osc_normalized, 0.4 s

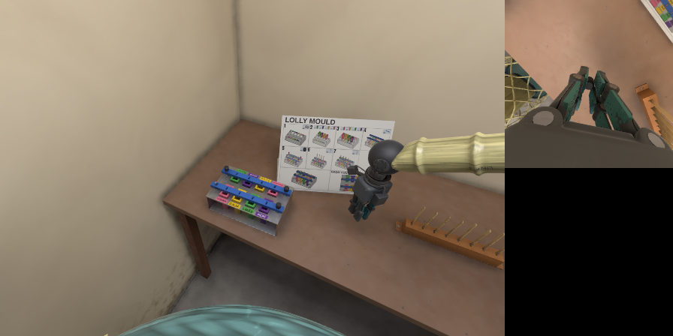R 664 -120 142, 0 0 -100, 61 -79 0, 14. Base. Camera 126 29 779, 66 26 -71, 37 -93 0

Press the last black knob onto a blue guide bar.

[-0.050, 0.589, 0.135, 0.009, -0.002, -0.386, 0.86, 0.000, 0.000, 0.000]
